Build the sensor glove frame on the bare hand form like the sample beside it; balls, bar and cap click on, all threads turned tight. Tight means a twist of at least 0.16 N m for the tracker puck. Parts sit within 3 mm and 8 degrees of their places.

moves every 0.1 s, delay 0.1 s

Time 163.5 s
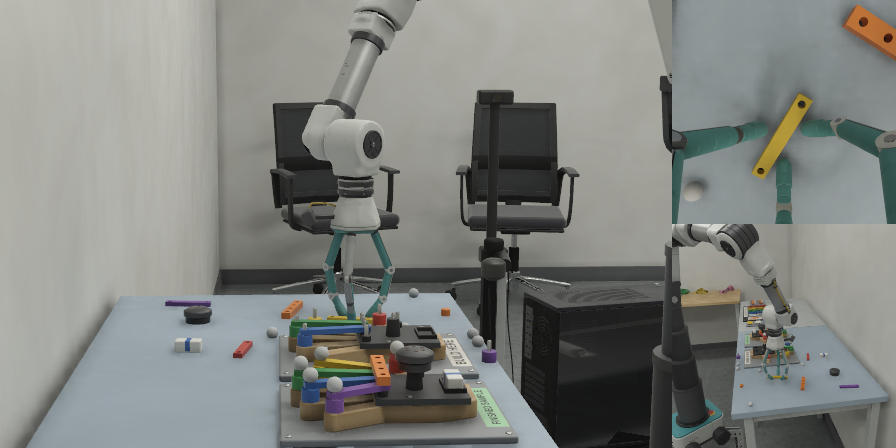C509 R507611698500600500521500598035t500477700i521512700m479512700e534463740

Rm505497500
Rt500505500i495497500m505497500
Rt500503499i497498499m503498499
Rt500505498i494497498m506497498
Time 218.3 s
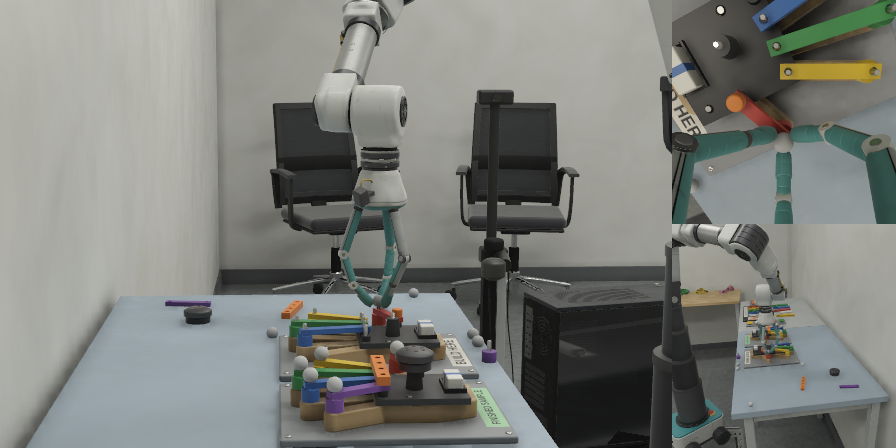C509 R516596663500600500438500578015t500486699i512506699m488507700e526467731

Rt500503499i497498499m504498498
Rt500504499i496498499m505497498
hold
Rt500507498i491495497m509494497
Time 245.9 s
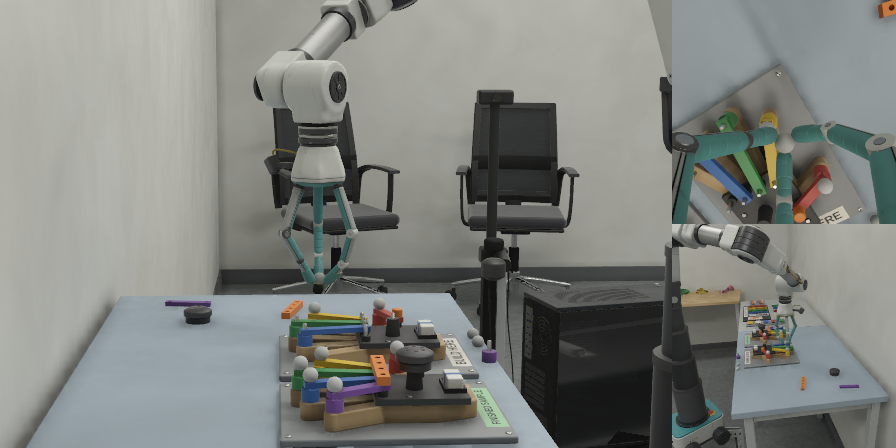C509 R491587655501600500584499554016t500487699i513507698m487508698e523470726

R482503460
R488504472
R494503485
hold
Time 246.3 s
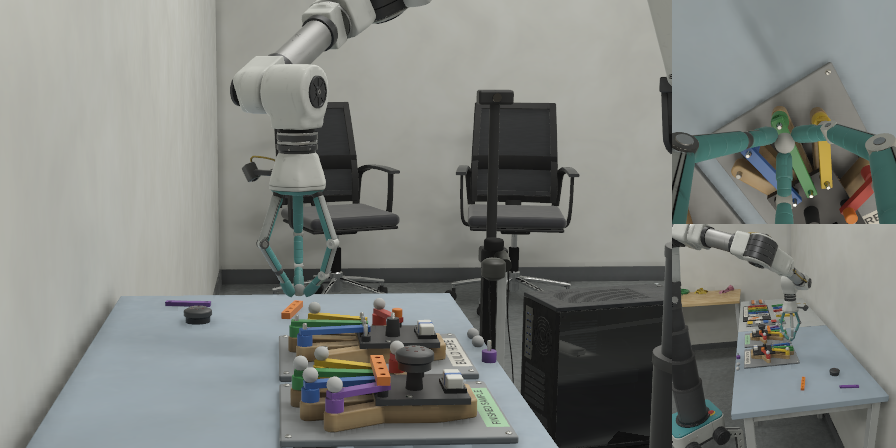C509 R486588644501600500584499554016t500487699i513507698m487508698e518474718

R500499498
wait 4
R502499500
R502500502
R503500502
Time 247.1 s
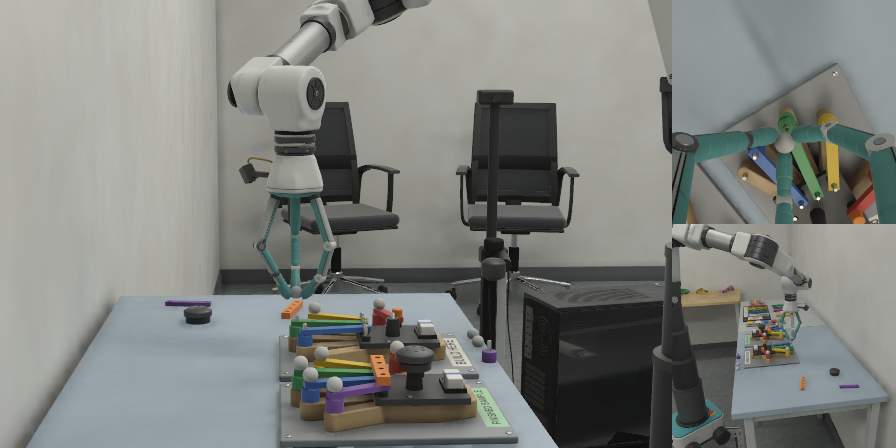C509 R485589643500600500584500554016t500487699i513507698m487508698e517475716

hold
R502499501
hold
hold
hold
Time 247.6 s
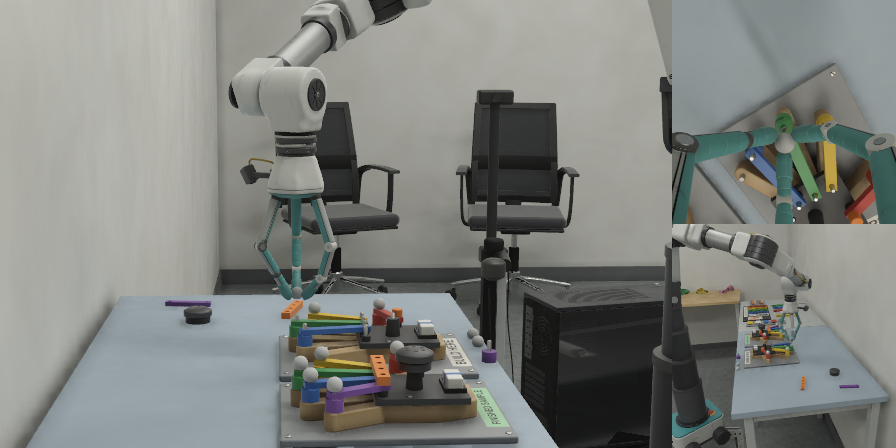C509 R485589644500600500584500554016t500487699i513507698m487508698e518475717

R502504499m503497499
R502510499
R502515499
R501516500
R501513501
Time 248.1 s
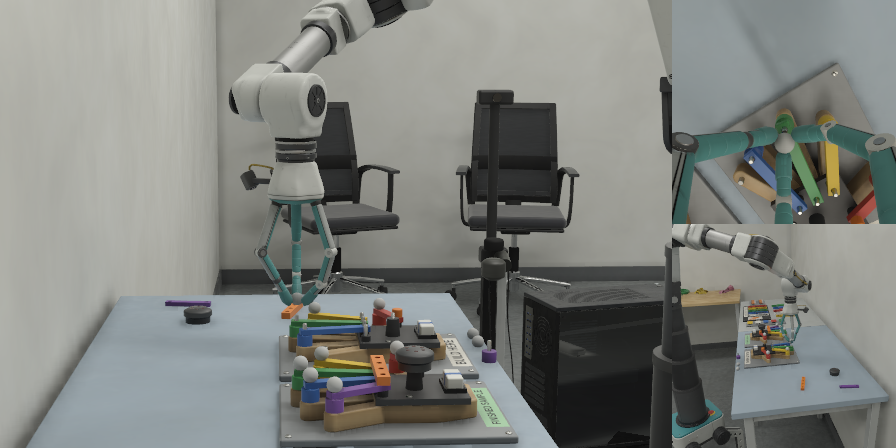C509 R485592644500600500584500554016t500487699i513507698m487507698e517476716

R501509500
R501505500
hold
hold
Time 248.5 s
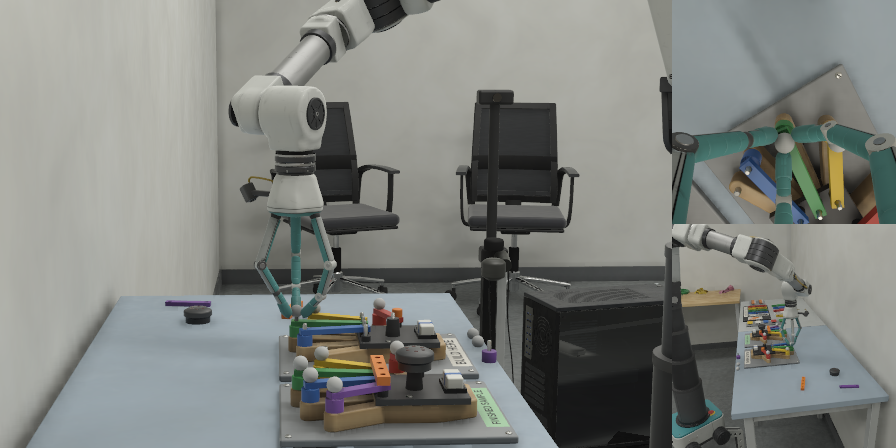C509 R485596644500600500584500554016t500487699i513507698m487507698e517478714

hold
R502500499t500505498i494497498m506496498
R502501499t500506498i492496498m508496498
Rt500502499i498499499m502499499
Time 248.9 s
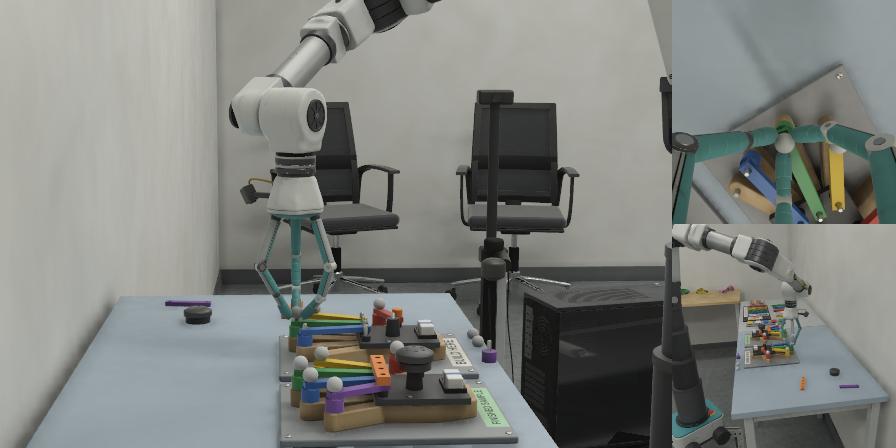C509 R485597644500600500584500554015t500487698i512507698m487507698e517478714

Rt500499500i501500500m499500500
Rt500498501i502501500m498501500
Rt500497500i502501500m498501500
Rt500497500i502501500m498501500
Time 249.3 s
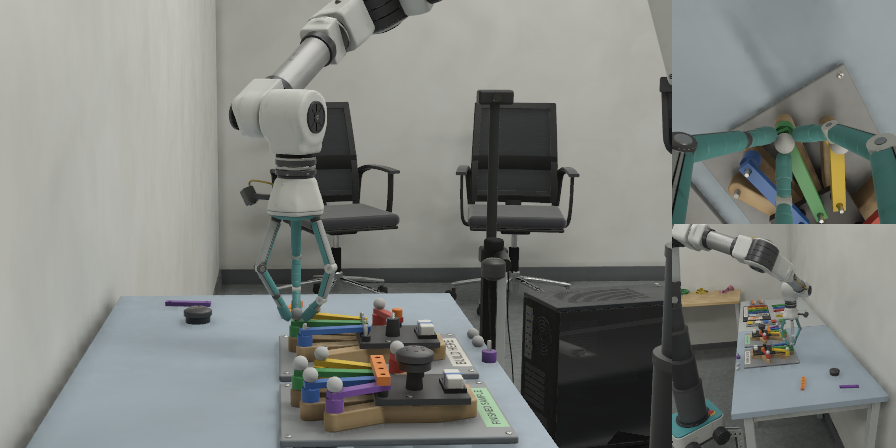C509 R485597644500600500584500554019t500485699i514508699m485508699e517479714

Rt500496500i502501500
Ri502501501
R501498500t500498501m499501501
R501493500
R502488500t500499500i501500500
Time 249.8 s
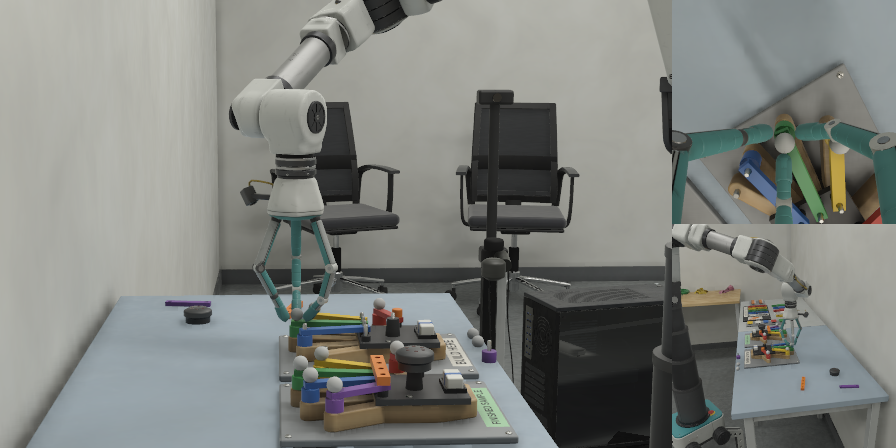C509 R485597644500600500584500554025t500481699i516510699m484509699e517479714

R502484500
R503484500
R502488500
hold
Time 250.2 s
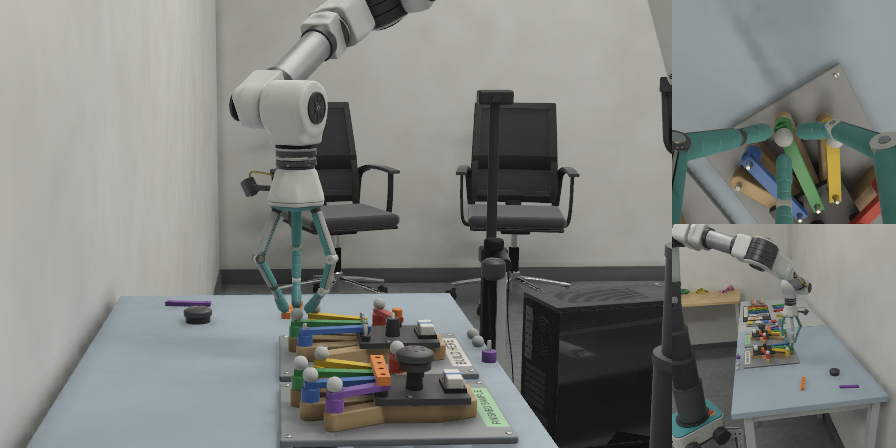C509 R485593644500600500584500554026t500480699i517510699m483510700e517477716

hold
Rt500502500i498499500m503498500
Rt500504500i496498500m505497500
Ri496498500
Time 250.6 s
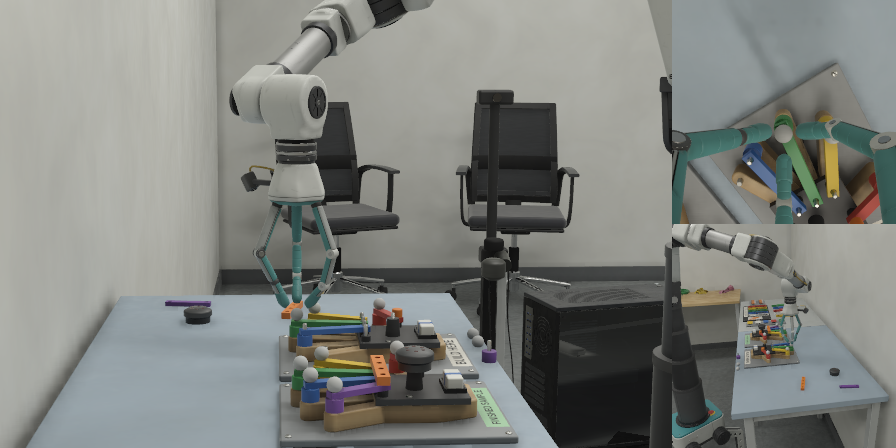C509 R485592644500600500584500554025t500481699i517509699m484509700e518476716

Rt500504500i496498500m505497500
Rt500504500i496498500m505497500
Rt500504500i496498500m505497500
Rt500504500i496498500m505497500
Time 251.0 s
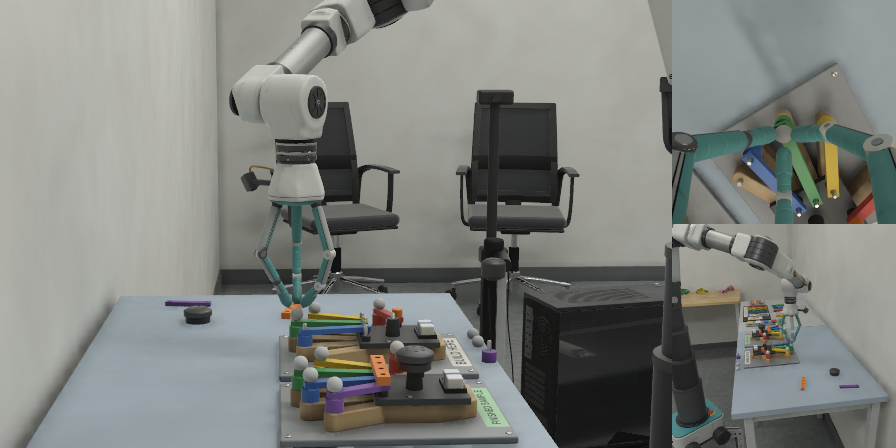C509 R485592644500600500584500554011t500487699i511506699m491505700e518476716

Rt500504500i496498500m505497500
Rt500504500i496498500m504497500
Rt500504500i496498500m503498500
Rt500504500i496497500
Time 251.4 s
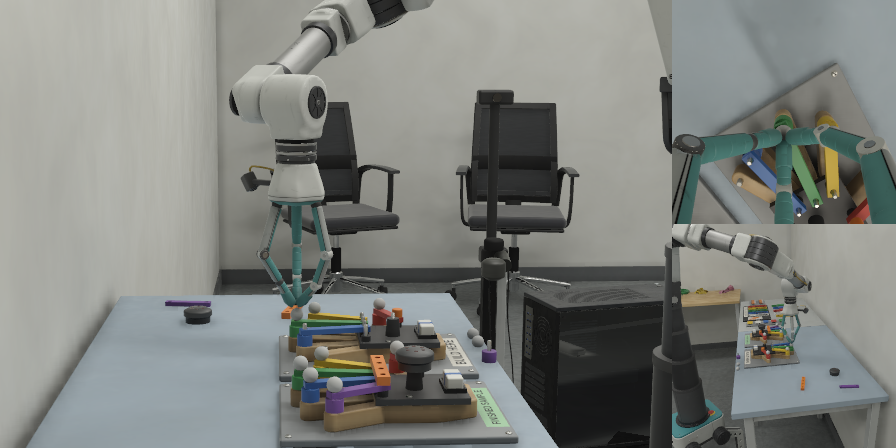C509 R485592644500600500584500554001t500492699i507504700m496502700e518476716

R502502499t500505500i495497500
R501505499t500501500i498499499m503498499
R501505500t500505498i493496497m508495497
Ri492496497
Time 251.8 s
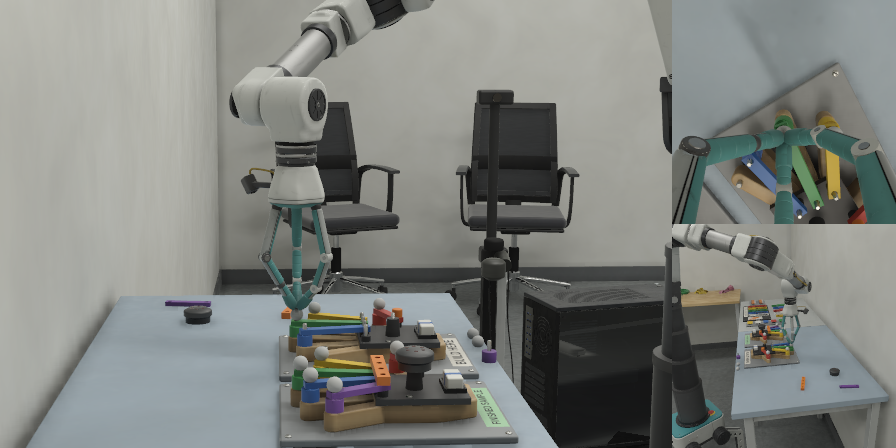C509 R485593644500600500584500554000t500493700i506503700m495503701e517477716

R502501500t500508497i489494496m513493495
hold
Rm513493495
hold
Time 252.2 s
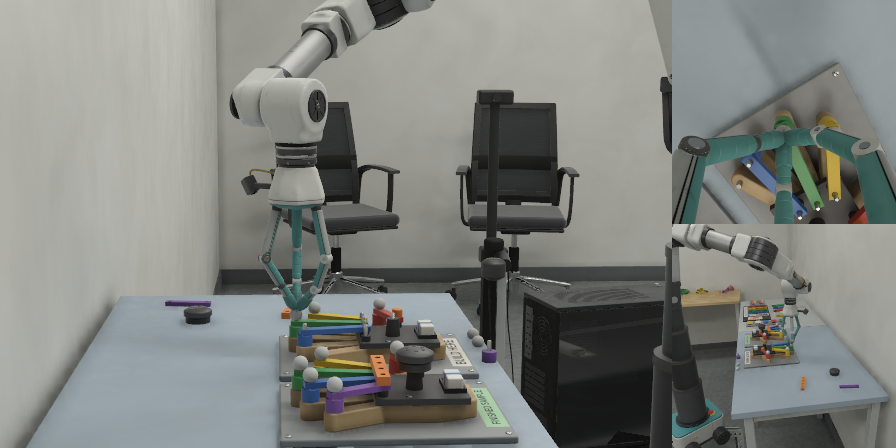C509 R485593644500600500584500554000t500494699i506503700m496502700e517477715

R501504500
R501509500
R502514501
R502519501
R502521501
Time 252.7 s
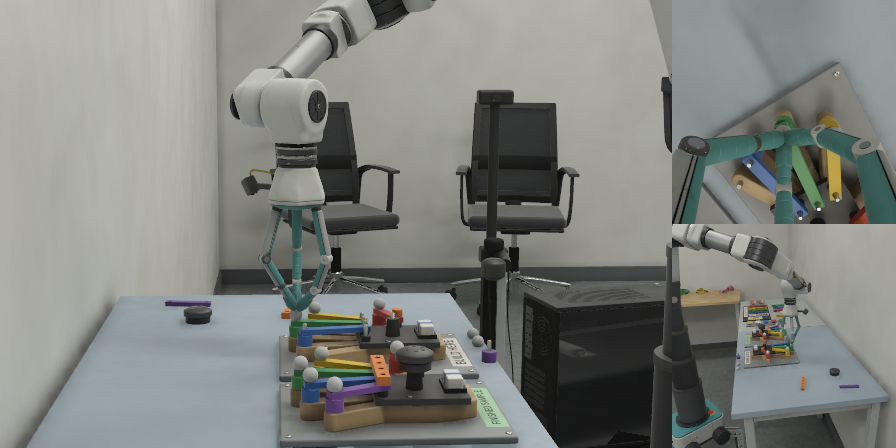C509 R485593644500600500585500553000t500494699i506503700m496502700e517477715

hold
hold
hold
R501514502
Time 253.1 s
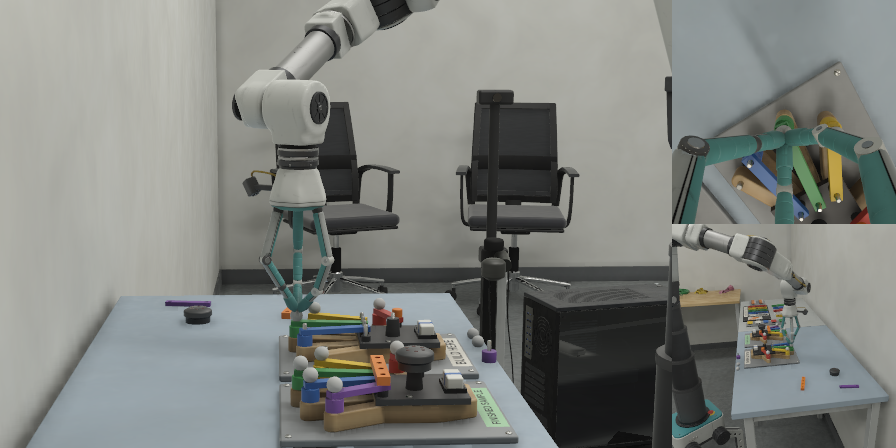C509 R485594644499600499585501553000t500495699i506503699m496503699e517478715

R501507502
R501500501t500503499i492496498m508495497
R500493500t500498500i499500499m500500499
R501486500t500494500i504503500m494503499
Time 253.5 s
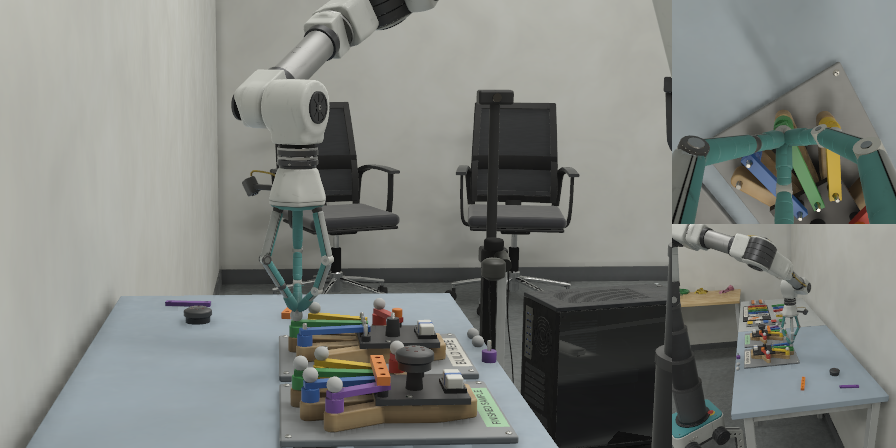C509 R485593644500600500584500554000t500494699i506503699m496502700e518478715

R501479500t500497500i502502500m497502499
R503476499t500494501i506504501m493504501
R502477499t500490501i510506501m490506501
R503484499t500488500i511507500m489507500
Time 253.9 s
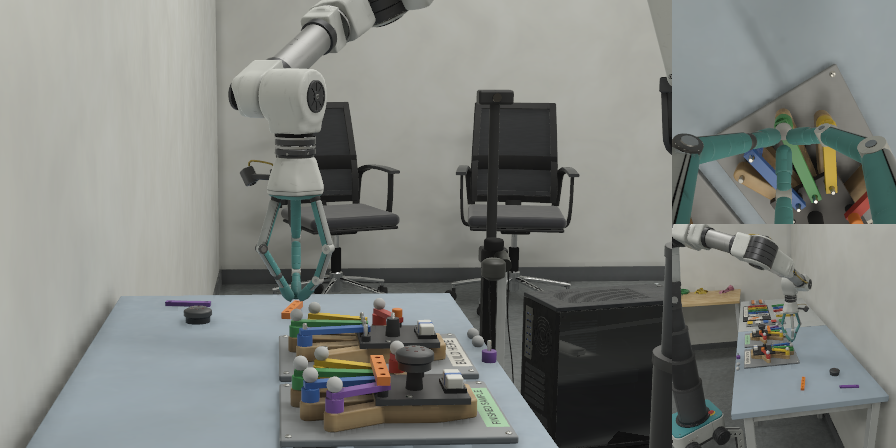C509 R485589644500600500584500554008t500489699i509505699m491505699e518475717

hold
R502496500t500496500
hold
Ri501500500
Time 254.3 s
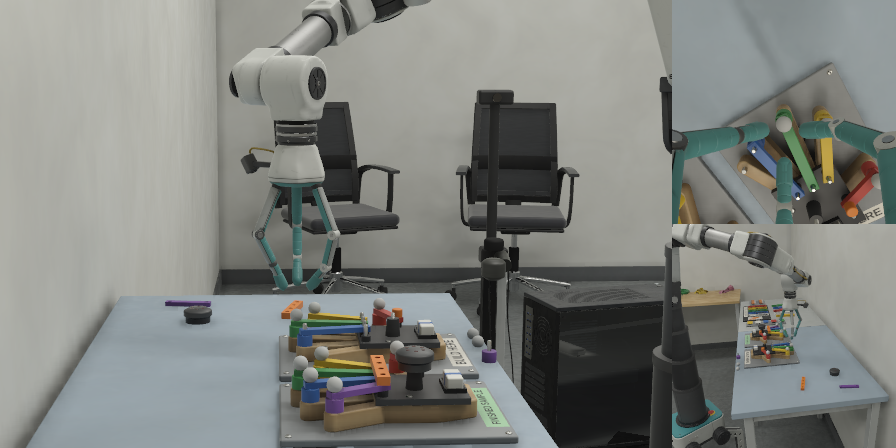C509 R485585644500600500584500554033t500477699i520512699m480512699e518474718

hold
B498498501
B493492504
B485482509
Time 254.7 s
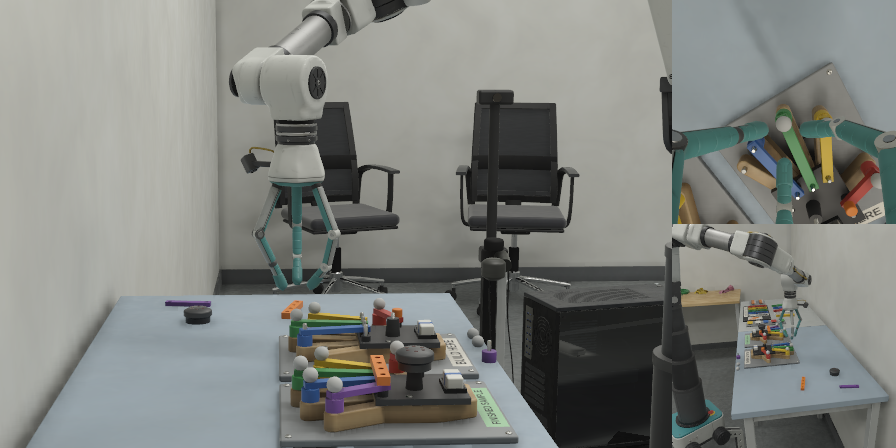C509 R485585644500600500584500554034t500477700i520512699m480512699e518474718

R501499503500500500500 B477472514
B470463518
R499501504 B464456521
B460451523
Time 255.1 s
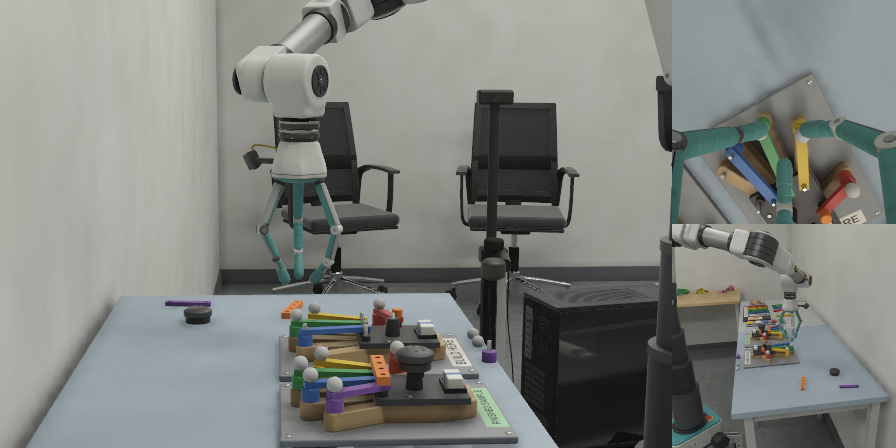C509 R486584654500600500582500557034t500477700i520512699m480512699e516474728

B458449524
B458448525
B459450525
B461453523
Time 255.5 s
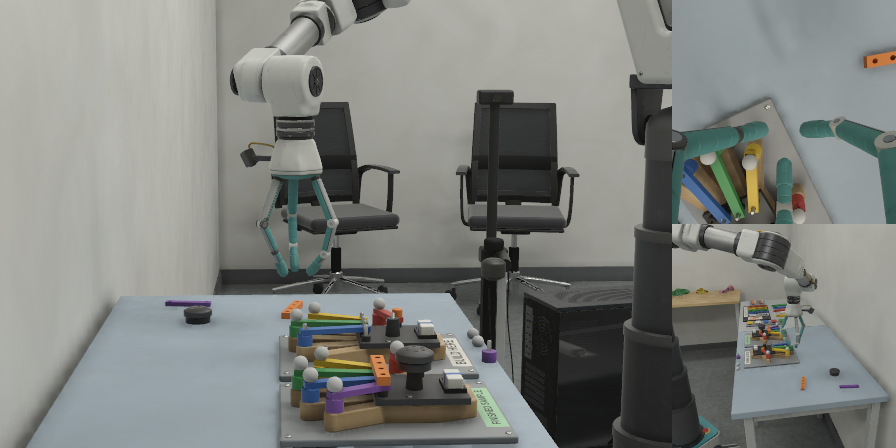C509 R484585672500600500578500563034t500477700i520512699m480512699e509474746

B465458521
B470464518
B477472513
B484482509
